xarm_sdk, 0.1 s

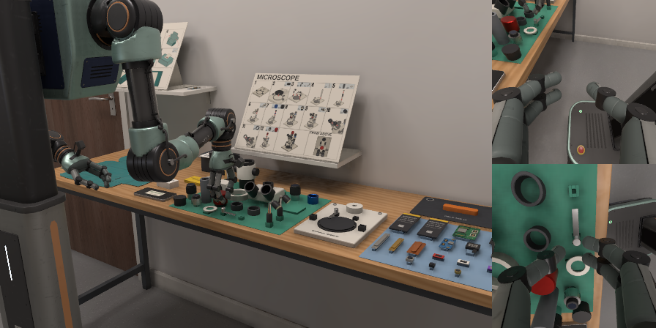R 372 -259 61, 0 0 -100, -99 13 0, 20, tips 0 -19 146, 12 18 147, -12 17 147. L 216 92 101, 0 -88 -47, -100 0 0, 30, tips 0 24 145, 12 -23 146, -12 -23 146. Base. Camera -751 -976 532, 84 47 -27, 48 -87 -3
right.set_servo_cartesian([371.6, -259.1, 60.9, 179.8, -0.1, -97.7])
right.set_gripper_position(132)
right.move_thumb(0.0, -19.0, 145.8)
right.move_index(11.5, 18.1, 146.7)
right.move_middle(-11.5, 17.3, 146.9)
left.set_servo_cartesian([216.4, 92.3, 101.4, -179.8, -62.0, -90.1])
left.set_gripper_position(200)
left.move_thumb(0.0, 23.9, 145.2)
left.move_index(11.5, -22.9, 146.5)
left.move_middle(-11.5, -22.9, 146.5)
base.move(0.0, 0.0, 0.0)

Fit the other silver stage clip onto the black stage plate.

right.set_servo_cartesian([371.7, -258.0, 52.2, 179.8, 0.5, -97.2])
right.set_gripper_position(131)
right.move_thumb(0.0, -19.1, 145.8)
right.move_index(11.5, 18.2, 146.6)
right.move_middle(-11.5, 17.3, 146.8)
left.set_servo_cartesian([216.3, 92.3, 101.5, -180.0, -62.0, -89.9])
left.set_gripper_position(199)
left.move_thumb(0.0, 23.7, 145.1)
left.move_index(11.5, -22.6, 146.5)
left.move_middle(-11.5, -22.6, 146.5)
base.move(0.0, 0.1, 0.0)
